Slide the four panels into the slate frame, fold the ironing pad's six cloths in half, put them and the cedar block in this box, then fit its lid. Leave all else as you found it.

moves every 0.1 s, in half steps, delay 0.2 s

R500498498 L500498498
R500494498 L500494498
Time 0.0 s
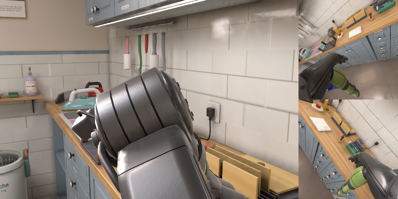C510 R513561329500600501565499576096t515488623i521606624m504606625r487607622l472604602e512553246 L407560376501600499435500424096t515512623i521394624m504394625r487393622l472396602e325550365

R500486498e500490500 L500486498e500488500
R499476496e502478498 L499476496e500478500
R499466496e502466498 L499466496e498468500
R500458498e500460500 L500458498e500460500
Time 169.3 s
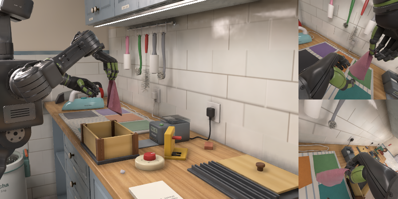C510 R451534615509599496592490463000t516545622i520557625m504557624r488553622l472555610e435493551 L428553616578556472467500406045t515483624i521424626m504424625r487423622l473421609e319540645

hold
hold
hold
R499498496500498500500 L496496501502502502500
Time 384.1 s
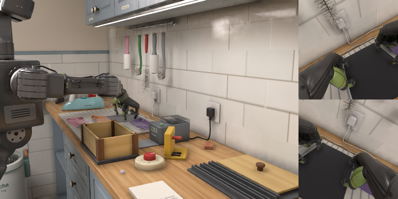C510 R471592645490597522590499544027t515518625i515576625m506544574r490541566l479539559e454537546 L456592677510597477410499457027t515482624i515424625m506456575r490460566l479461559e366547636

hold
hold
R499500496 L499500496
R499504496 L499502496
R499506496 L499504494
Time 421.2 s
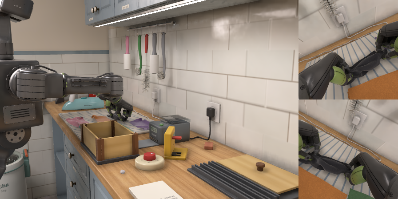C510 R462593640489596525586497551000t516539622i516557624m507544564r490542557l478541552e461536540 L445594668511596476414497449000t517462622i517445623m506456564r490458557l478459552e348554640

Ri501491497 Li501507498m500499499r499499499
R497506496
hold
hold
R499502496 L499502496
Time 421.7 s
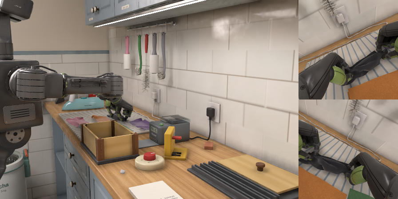C510 R462593640489596524586497551000t516539622i516556624m507545563r490543556l478542551e461536540 L445594668511596476414497449000t517462623i517445623m506455562r490457556l478458551e348554640

R499494496t501508498 L500494498
R499484496 L502482498t499491497
R501472496t500506498i501494498 L502470498i501507498
R501460496498500502500t500502500i500497500 L501458496502498498500
R499452496t500501500i500499500m500500501r500500501 L499452496
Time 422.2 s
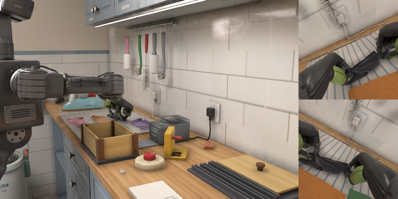C510 R462591640488596524586498551000t516539623i516556624m507545563r490543556l478542551e461534540 L445591669511596475414497449000t517461622i517445624m506455562r490457556l478458551e348553641

R502452498500500502500i500498500m500499502l501499501 L502452498502500498500t500491497i501508497
R506456499500500502500t500503499i500497499r500500501 L508452501
R510456500 L512454502500502500500
R511456502500502500500r500500501 L515454504500504500500
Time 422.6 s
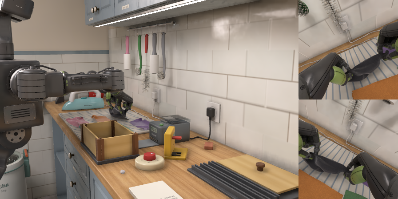C510 R463580641487596523586500551000t515538623i516556624m507544564r490543557l479541552e462529540 L447580669513596476414499448000t516461622i516445624m506455562r490457556l478458551e349549642

R511456502500504500500 L513456504
R511456502m500500501 L513454504502504500500
R511456502500502500500 L513454504
R511458502500504500500 L515456504500502500500
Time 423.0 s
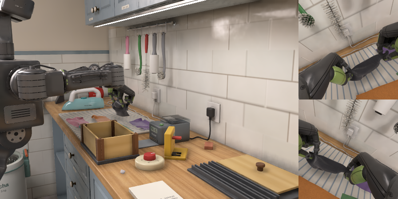C510 R465572642487596523587500549000t515538623i516556624m507544565r490542558l479541552e461524541 L449572671512596476413499451000t516461622i516445624m506455562r490457556l478458551e354544642

R515458504 L519458505500502500500
R519460505500504500500 L524460508500504500500
R521462507500504500500 L526462510
R522462509500504500500 L526464510502504500500
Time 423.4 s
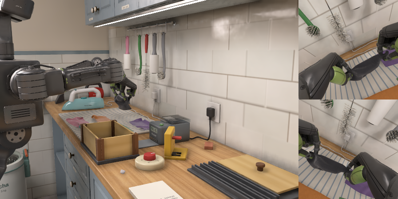C510 R469563643488596523588500547000t515538623i516556624m507544565r490542558l479541552e459520542 L453563673511596476412498453000t516461622i516445624m506455562r490457556l478458551e361538640

R519468507 L524468508502504500500
R515472504502502500500 L519472505
R512478502502502500500 L512478502
R508486501 L508484499502502500500
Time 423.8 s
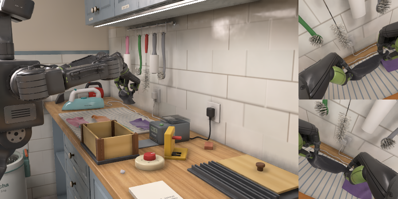C510 R473556646488596524589500545000t515538623i516556624m507544565r490542558l479541552e456517545 L459557675511596475411498455000t516461622i516445624m506455562r490457556l478458551e370530636

R502492498
R499496496
L497498496
hold
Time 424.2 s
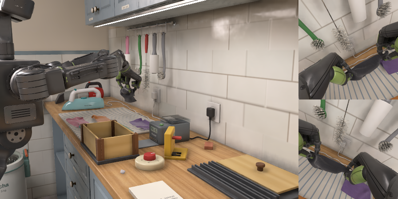C510 R474555646488596524589500545000t515538623i516556624m507544565r490542558l479541552e455517546 L460555676511596476410499456000t516461622i516445624m506455562r490457556l478458551e373527635

hold
hold
hold
hold
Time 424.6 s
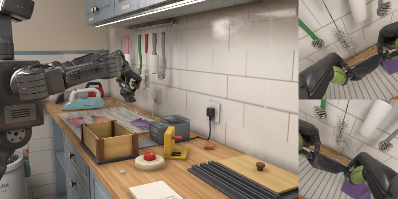C510 R474555646488596524589500545000t515538623i516556624m507544565r490542558l479541552e455517546 L460555676511597476410499456000t516461622i516445624m506455562r490457556l478458551e373527635

hold
hold
hold
hold
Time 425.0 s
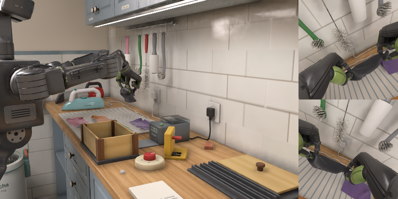C510 R474555646488596524589500545000t515538623i516556624m507544565r490542558l479541552e455517546 L460555676511597476410499456000t516461622i516445624m506455562r490457556l478458551e373527635

R501500496502500498500 L499500496
R502504498501502496500 L499504496501500496500
R504510497503502493500 L502508498503500493500
R504512497505500491500 L502512500505500491500
R508516499506500489500 L504516497506500489500
R508520499506500487500 L506518497506500487500
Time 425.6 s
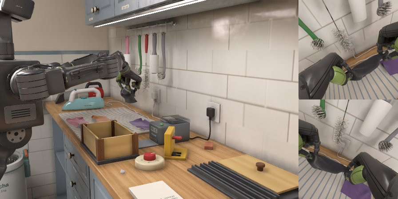C510 R475557647493596526590494544000t515538623i516556624m507544565r490542558l479541552e456518545 L461557677515596478410504456000t516461622i516445624m506455562r490457556l478458551e371531636

R508520499508500487500 L506520499506500485500
R506520499508500487500 L506520499506500485500
R508522499508500487500 L506520499506500485500
R508522501508500487500 L506520499508500487500e484524503
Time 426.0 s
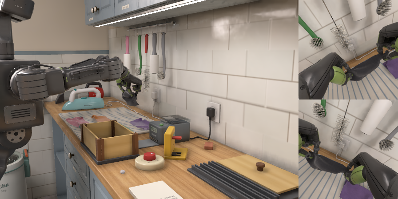C510 R477561647502595530589485544000t515539623i516556624m507544565r490542558l479541552e458520544 L463561677523595482411513456000t516461622i516445624m506455562r490457556l478458551e366538638

R508522499506502487500 L506522501508500487500
R506522499506502487500 L506522499506500487500
R502528498506500489500 L502528498504500489500
R502534498505500491500 L500532498505500491500
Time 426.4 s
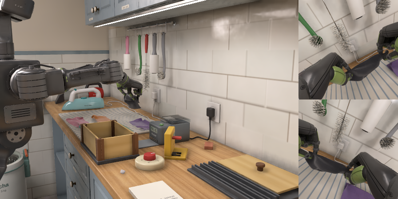C510 R479566648511593535587474542000t515539623i516556624m507544565r490542558l479541552e458523543 L465566678533593487413525457000t516461622i516445624m506455562r490457556l478458551e362544639

R501538496503500493500 L499538496503500491500
R497540494503500495500 L497540494503500493500
R491536491503500495500 L491536491
R482530487 L482530487502500498500
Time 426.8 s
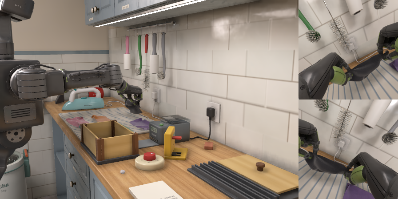C510 R480575649517591538585467541000t515539623i516556624m507544565r490542558l479541552e458528543 L465574679539591489415531457000t516461622i516445624m506455562r490457556l478458551e359551638

R475524484 L473526482
R469522481 L469522481
R466522479499500504500 L467520481499500504500
R467520481497500507500 L466518479497500507500
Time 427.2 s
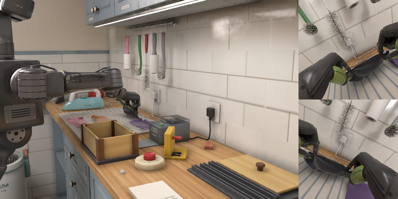C510 R476581647518590539584465541000t515539623i516556624m507544565r490542558l479541552e459530543 L461581676541591490416533458000t516461622i516445624m506455562r490457556l478458551e352557638

R467516481495500509500 L466518479495500509500
R467516481494500511500 L467516481494500511500
R469514481494500513500 L469514481494500513500e483494507
R471512482494500513500 L471512480494500513500e485494506
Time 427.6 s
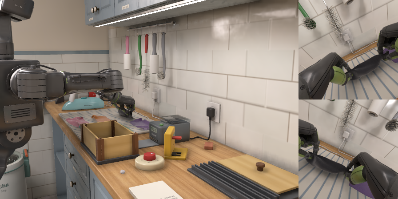C510 R467587642512593536586472542000t515539623i516556624m507544565r490542558l479541552e460532542 L452587672535593487414527456000t516461622i516445624m506455562r490457556l478458551e345559639

R475510484494500513500 L473508484494500513500e491494506
R480508487494500511500 L480506487494502511500
R486504490495500507500 L486504490495502507500
R489502492497498505500 L491502493497500505500
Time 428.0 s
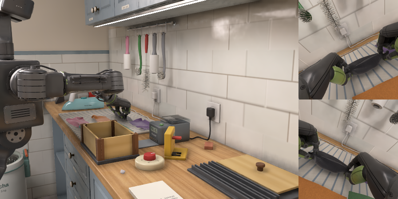C510 R462589640505595532588481543000t515539623i516556624m507544565r490542558l479541552e460532541 L447589670527595484412517456000t516461622i516445624m506455562r490457556l478458551e341558640

L495500495
L497496496500500502500
hold
hold
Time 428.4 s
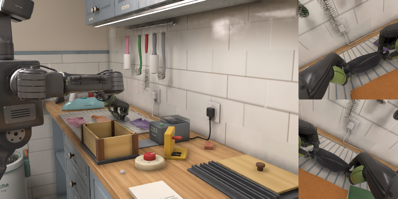C510 R460590639502595530589485544000t515539623i516556624m507544565r490542558l479541552e461533541 L445590669524595481411514456000t516461622i516445624m506455562r490457556l478458551e341557641

Rl500500501 L499498496
Rt500498500i500502500m499500502r500499502 Lt500498499i501502499m500500502r500501502l501501501
Rt500488501i499511501m499499505r499500504l501498503 Lt499510501i499490501m500501507r500501503l501502505
Rt500482501i499517501r499499505l500499504 Lt499519502i499482502r500502508l500501505
Rt500484501i499515501m500500502r500499503l500499503 Lt499518502i498483502r500501505l500501503
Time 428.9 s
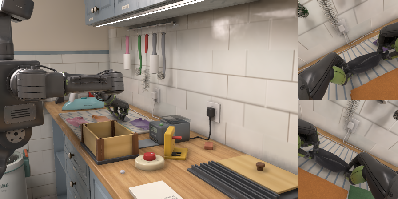C510 R460590639502595530589485544000t515537623i516557624m506544566r490542559l479541553e461532541 L445590669524595482411514456000t516461622i517444624m506455564r490458557l478459552e341557641

Rm500500502r500500502 Lm500500502l500500502
Rm500500502r500500502l500500502 Lm500501505r500500502l500500502
Rm500500504r500500502
Rm500500502 Lm500500502r500500502
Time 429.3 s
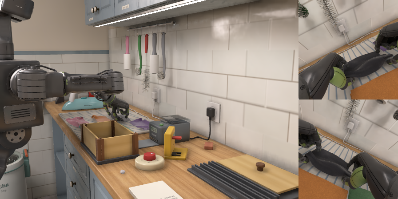C510 R460590639502595530589485544024t515520624i515574626m506543571r490541563l478539557e461532541 L445590669524595482411514456024t515480624i515426626m507456570r490460563l478460557e341557641

Rm500500502r500499501l501500501 Lm500499501r500500502l501500501
Rr500499501l501500501
hold
Ll500501501
hold
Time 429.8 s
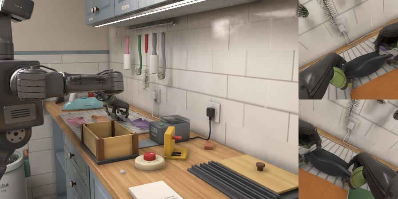C510 R460590639502595530589485544025t515519624i515575626m506543574r490540566l479539559e461532541 L445590669524595482411514456025t515481624i515426626m507456574r490460566l478461560e341557641

hold
R499492496 L500492498
R499484496500502502500 L500484498500500502500
R502474498499502504500 L500474498501500504500
R502466498495500505500 L502468498501500506500t500501500i500499500
R501462496493500507500 L502462500500500510500
R501462496494500511500t500499500i500501500 L500462500498500512500t500502500
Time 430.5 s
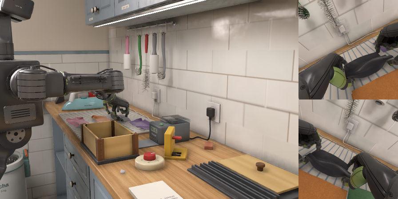C510 R460587639500596529589487543025t515519624i515575626m506543574r490540566l479539559e461530541 L445587669522596482411512456025t515481624i515426626m507456574r490460566l478461560e342555641

R504466497496500511500 L500466500496500511500
R502474498495500509500i500501500 L502474498496500511500i500499500
R500482498495500507500t500499500 L502480498497500509500
R500486498497500507500 L500486498499500504500
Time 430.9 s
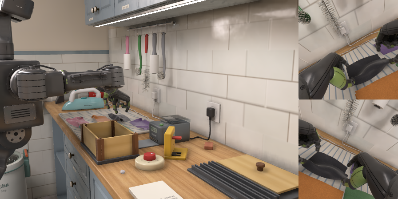C510 R460579638492597524590496544026t515518624i515576626m506543574r490540566l479539559e461526541 L445579669513597479410502456027t515482624i515424626m507456574r490460566l478461560e347550642

L499492496498500502500
hold
L499496496
hold
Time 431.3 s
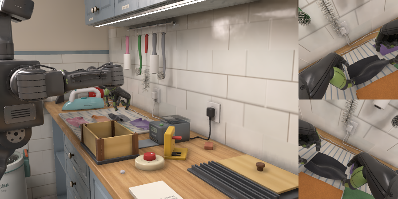C510 R460578639489597523590500544027t515518624i515576626m506543574r490540566l479539559e461525541 L445578669511597478410500456028t515482624i515424626m507456574r490460566l478461560e349548642

Rt500506500i500493500 Lt500493500i500508500
R499500496t500512500i500487500 L499500496t500487500i500514500
R499502496500500502500t500512500i500487500 L499502496500500502500t500488500i500513500
R500506498499500504500t500506500i500493500 L502506498499500504500t500496500
R500510500497500507500t500504500i500497500 L502508498497500505500t500496500
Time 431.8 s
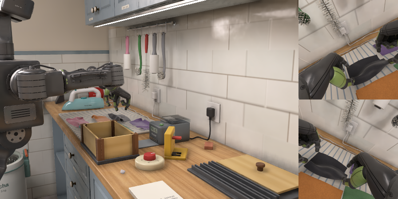C510 R460578638489597523590500544011t515528624i515565626m506543574r490540566l479539559e461526541 L445578669510597478410499456011t515472625i515436626m507456574r490460566l478461560e349548642

R498512500497498507500t500501499i501496499 L501512496495500507500t501497499i501505498r500500499l501500499
R496514501497498509500t500506498i501492497m500500499r500500499l500500499 L501514496495500507500t500497500i500500499r500500499l501500500
R498516500497500509500t500502500i500500499m500501500r500500501l500500501 L501514496495500507500t500499500i500499500r501500500
R498516500497500509500i499503501r500500501l500500501 L501516496495500507500r500500501
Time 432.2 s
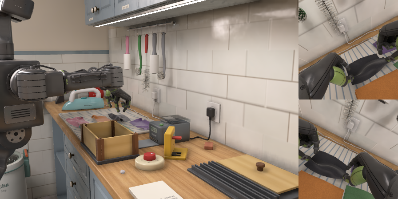C510 R460581639485597521590505544006t515531624i516560625m506543574r490540566l479539559e460528542 L445581669506597475410494456005t515468624i516441625m507456574r490460566l479461559e352548641

R498514500497500509500m500500501 L501516496497500507500
R498516500499500508500 L501516496497500507500
R498520498499500506500 L502518498
R499522496 L501520496498500502500
